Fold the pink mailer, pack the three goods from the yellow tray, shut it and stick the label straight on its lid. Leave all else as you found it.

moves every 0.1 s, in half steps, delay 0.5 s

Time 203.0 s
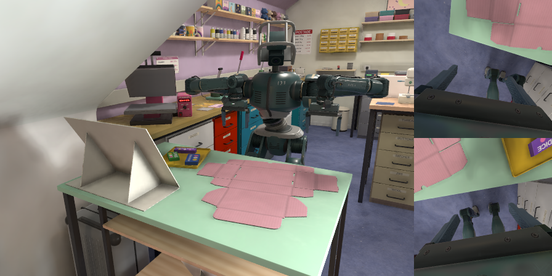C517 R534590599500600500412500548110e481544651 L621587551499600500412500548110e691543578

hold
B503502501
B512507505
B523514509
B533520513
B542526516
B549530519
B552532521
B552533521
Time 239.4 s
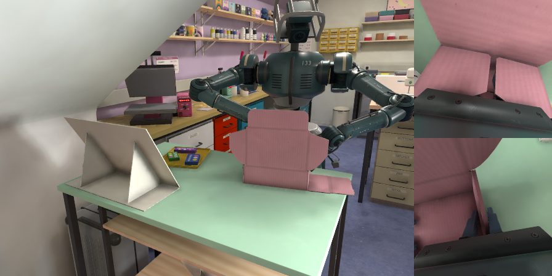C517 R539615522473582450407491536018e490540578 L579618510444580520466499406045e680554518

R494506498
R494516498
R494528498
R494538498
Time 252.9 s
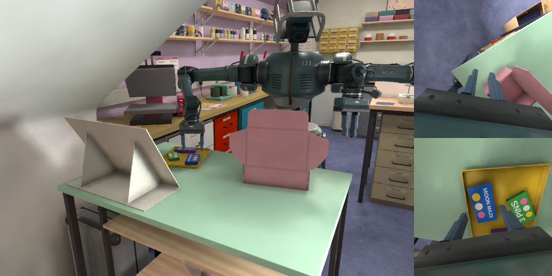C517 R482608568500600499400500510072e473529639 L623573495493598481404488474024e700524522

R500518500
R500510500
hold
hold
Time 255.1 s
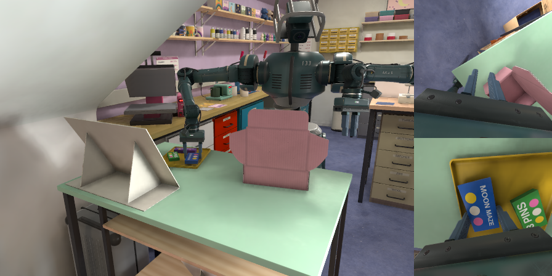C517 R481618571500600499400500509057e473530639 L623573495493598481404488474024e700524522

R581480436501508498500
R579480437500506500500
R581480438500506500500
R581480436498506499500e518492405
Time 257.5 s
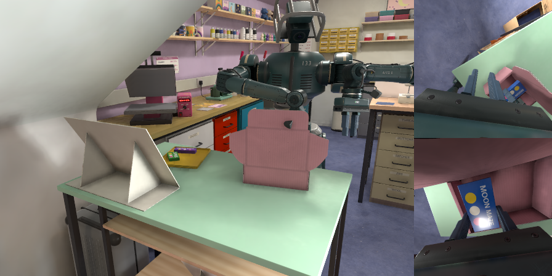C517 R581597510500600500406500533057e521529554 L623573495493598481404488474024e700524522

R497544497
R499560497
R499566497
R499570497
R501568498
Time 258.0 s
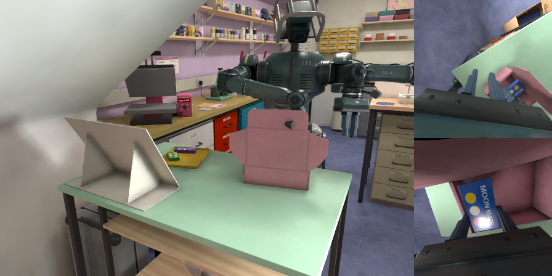C517 R581597510500600500406500533057e521529554 L623573495493598481404488474024e700524522

R500550500
R500528500500500500510
R500510500500500500508
R500502500
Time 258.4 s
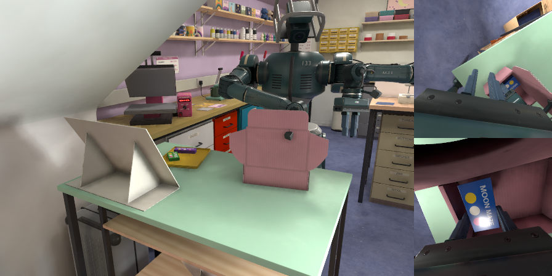C517 R581609509500600500406500533057e523536554 L623573495493598481404488474024e700524522

hold
hold
hold
R500496500
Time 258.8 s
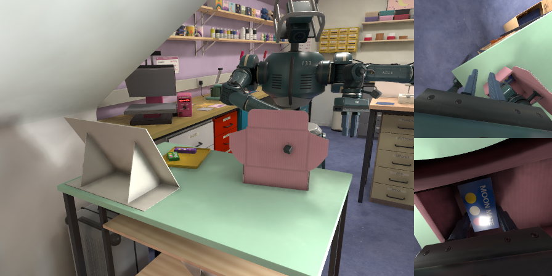C517 R581621509500600500406500533057e525542554 L623573495493598481404488474024e700524522

R500470500
R500438500
R499414502
R494404506
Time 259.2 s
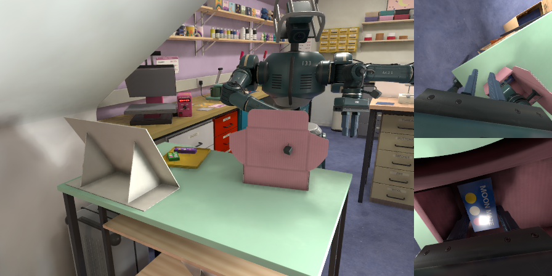C517 R581621509500600500406500533065e525542554 L623573495493598481404488474024e700524522

R467422519
R435448534500502500500
R415476542500508500500
R410492547502516501500
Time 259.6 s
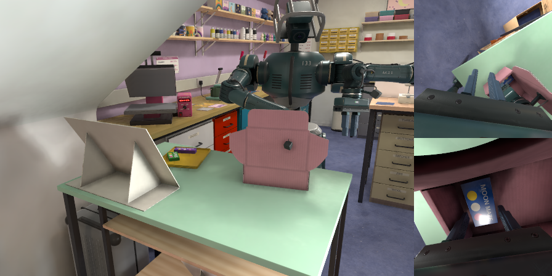C517 R581614509500600500406500533065e523538554 L623573495493598481404488474024e700524522

R409500549502532501500
R406500550500550500500e422486566
R406500550501560498500
R409498549501560498500
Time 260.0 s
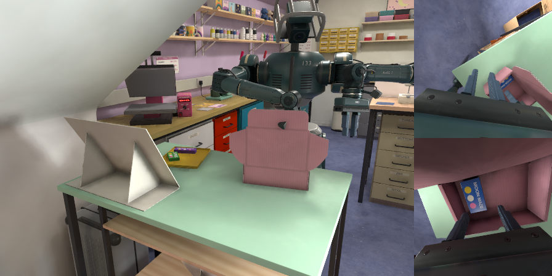C517 R575599512500600499406500533065e513529557 L623573495493598481404488474024e700524522

R409500549502560501500
R407500548502560501500
R410504551500558500500
R412510554500560500500
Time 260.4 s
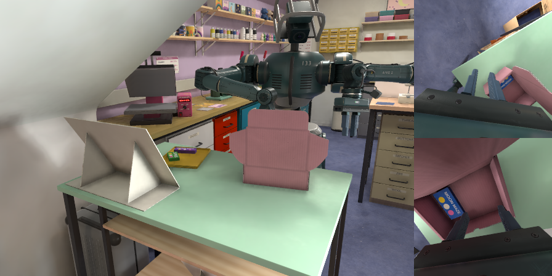C517 R553596523500600499417500555065e496527570 L623573495493598481404488474024e700524522

R414514552500560500500
R414516552502558501500
R413516554502558501500
R413516556500560500500
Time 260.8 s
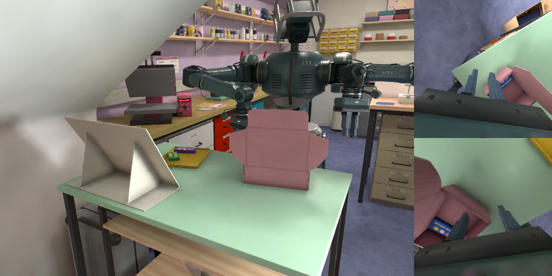C517 R533596534500600500450500587065e482526588 L623573495493598481404488474024e700524522

R413516554500560500500
R413516554500558500500
R413516554500560500500
R413514554500560500500
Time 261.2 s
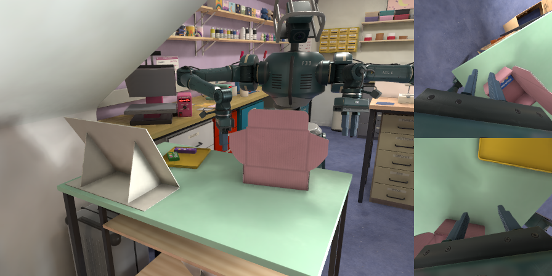C517 R513599546500600500493500600065e474527608 L623573495493598481404488474024e700524522

R412514554500560500500
R412516552500558500500
R413516554500558500500
R416514553500560500500
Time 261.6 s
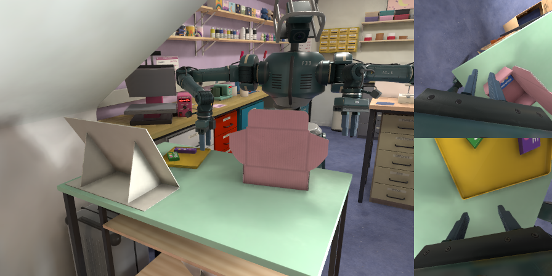C517 R494602558500600500538500593065e472528627 L623573495493598481404488474024e700524522

R432512543500560500500
R451510529500554500500
R474504515500534500500
hold
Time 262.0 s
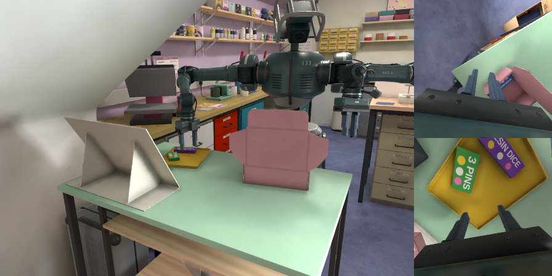C517 R477605568500600500571500570065e474528642 L623573495493598481404488474024e700524522

R500500500
hold
R499504497500500500497
R494526498500504500500
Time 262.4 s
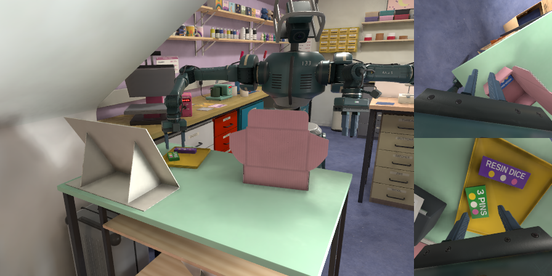C517 R459608579500600500596500528065e475528648 L623573495493598481404488474024e700524522

R492546498500506500500
R494548498
R496538499
R498526499
